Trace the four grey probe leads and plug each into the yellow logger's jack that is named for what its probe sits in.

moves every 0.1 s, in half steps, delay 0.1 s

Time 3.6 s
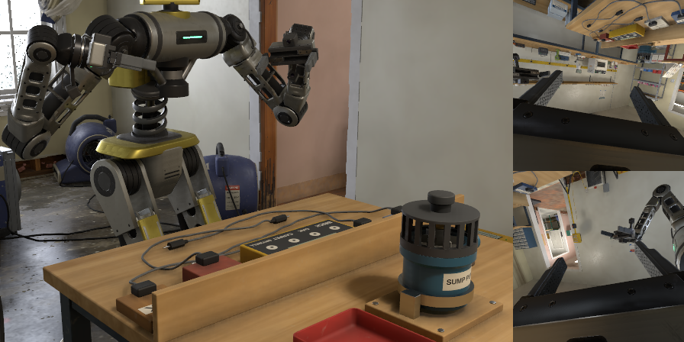C514 R443530614590523536461509592110e367572633 L517536656474532409595491470110e527574751

hold
B503500496
B509500486
B519500472
B528499458
L502502496 B535498447
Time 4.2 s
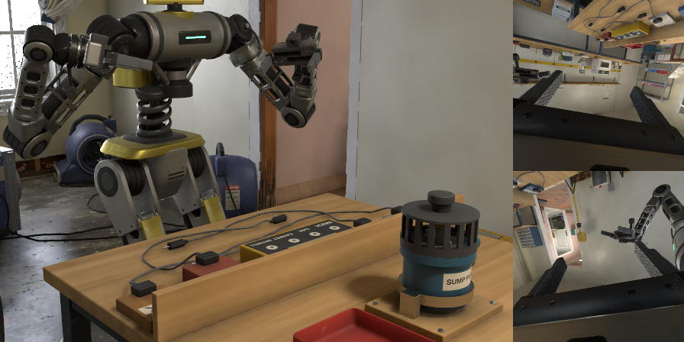C514 R442530609593523529468509594110e368572634 L519536645467532411592491463110e537574739

R499500498 B541497438
L499500498 B545497432
B547497429
B547497429
B545497431
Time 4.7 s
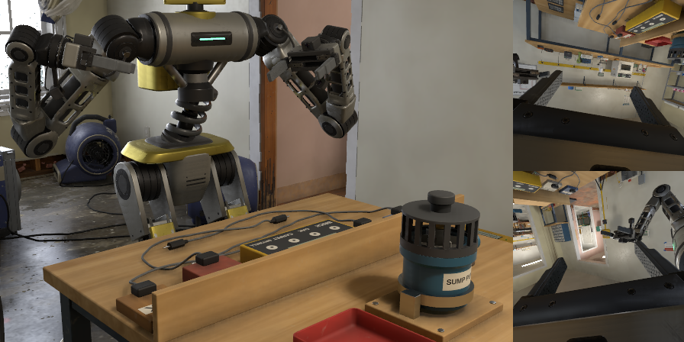C514 R437530594597523504494509599110e372572638 L520536609445532423579491440110e562574695

B542498436
B537498444
B530498455
B521499467
L499498503 B512500481
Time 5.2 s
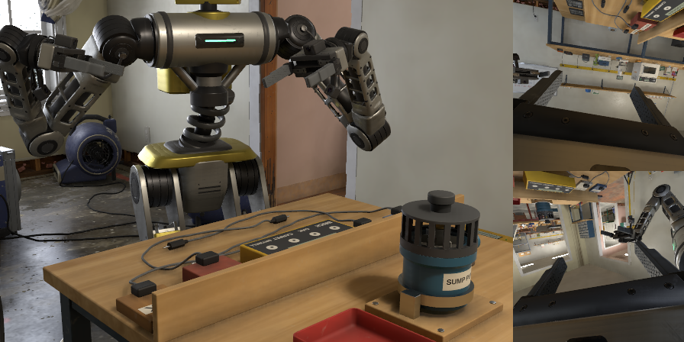C514 R430530584596523485514508599110e375572639 L515536581431533435566491425110e573574658

R501500502
hold
hold
hold
hold
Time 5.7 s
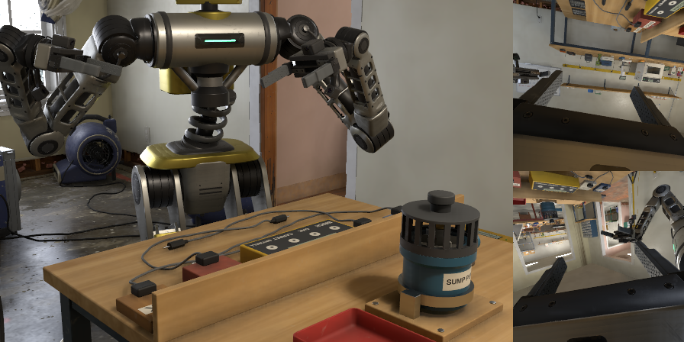C514 R429530584596523484515509599110e375572640 L514536580430532436565491425110e573574657

R512508497499498503497
R526516492499494506492
R542524486498490511500
R554530480497488514492
R568538476497484517500
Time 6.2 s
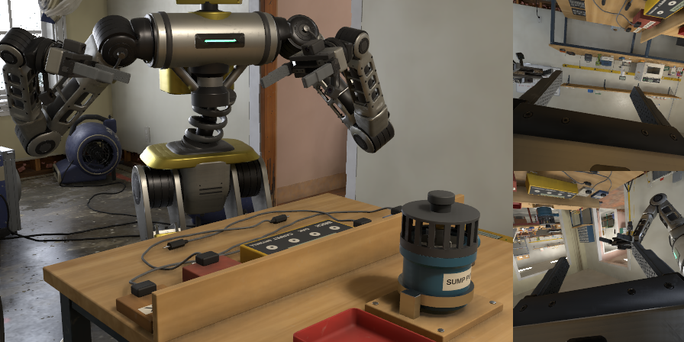C514 R438535581595530490507511599094e372571634 L514536580430532436565491425110e573574657

R579546473497482521492
R585548472496482522500
R582548471495482521492
R571544474496484519500e470430402
R562536477497488517500
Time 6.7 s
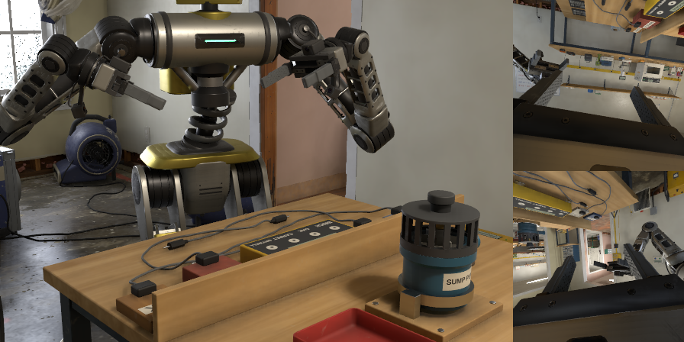C514 R460548573588548505487513598078e363556610 L514536580430532436565491425110e573574656

R556532479497490514492
R550530481497490514500e516460419
R544530480497490514500e540506430
R545528481498490511500e561542440
R556530479497488514492e580554436
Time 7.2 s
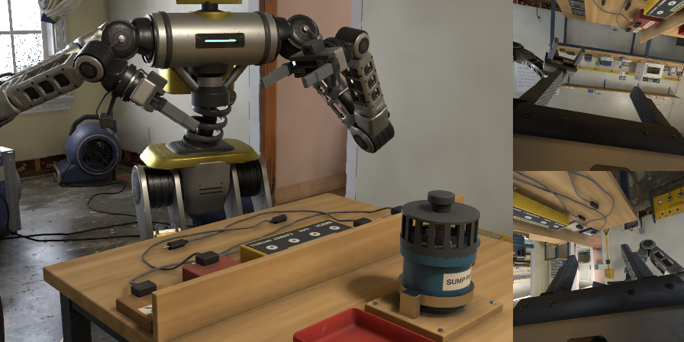C514 R474557568580559513475513596070e370551589 L514536580430532436565491425110e573574656

R570538475495484518500e601546427
R579546471495482521492e611534428
R581548470496482522500e613522436
R581548470496482522492
R581548470496482522500
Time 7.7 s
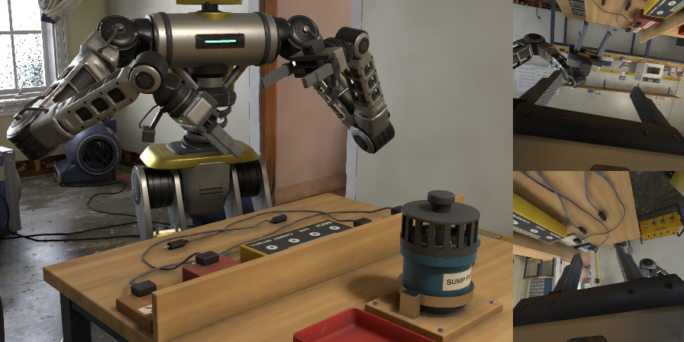C514 R495569560563574523456510589046e400560570 L514536580430533436565491425110e573574656

R581546470496482522492
R578546469495482521500
R572544471496484519495
R563538475497486517500
R550528478496488512497
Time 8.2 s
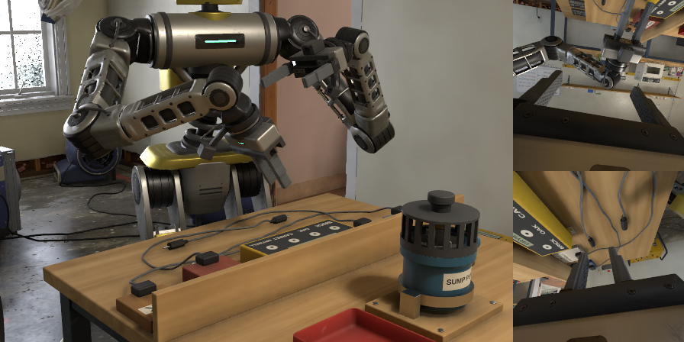C514 R516581552543586530440502580033e429555563 L514536580430532436565491425110e573574656

R535520484498492508500
R520512491499496506500
R509506496
hold
hold
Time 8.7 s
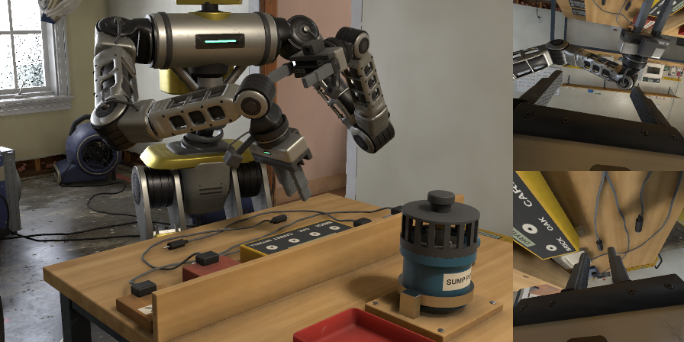C514 R521584550537588530437500578030e437552562 L514536580430532436565491425110e573574656

R506508506
R516518513502502499497
R526530521502504499500
R534538525499504498500
R539544529499504498500
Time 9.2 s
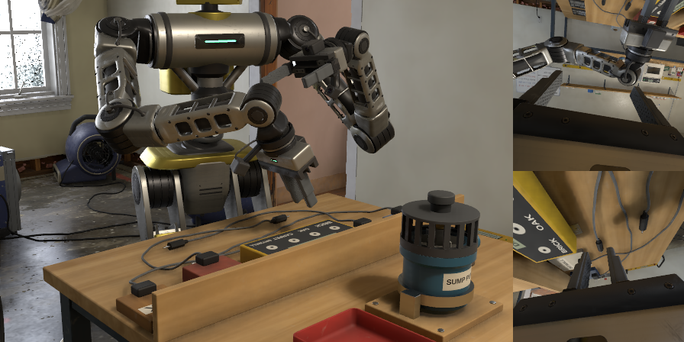C514 R527590554539587530439500579027e440555564 L514536580430532436565491425110e573574656

R539546529500504500500
R532542526
R525536519500502500500
R515530512
R506524506
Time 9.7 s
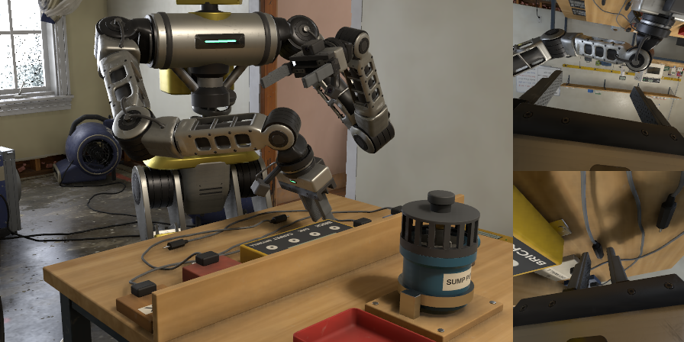C514 R535601560539587529441500580027e445558568 L514536580430532436565491425110e573574656

R505518504
R504512502
hold
hold
R500504500500500500473
hold
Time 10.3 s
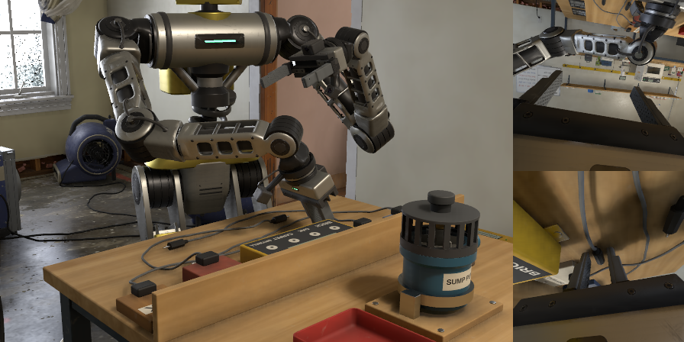C514 R535604561539587529441500580027e446559569 L514536580430532436565491425110e573574656

hold
hold
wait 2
R500492500496498498500
R499480498492494498500
R496466498487488499500
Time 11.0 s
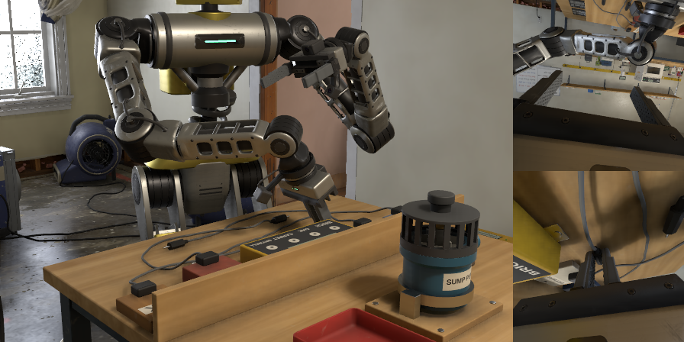C514 R535603561540588528440502580014e445559569 L514536580430532436565491425110e573574656

R492462496483484497500e494490492
R486460490479480497500
R481462489476478497500
R477466487473478496500
R473474485474478498500
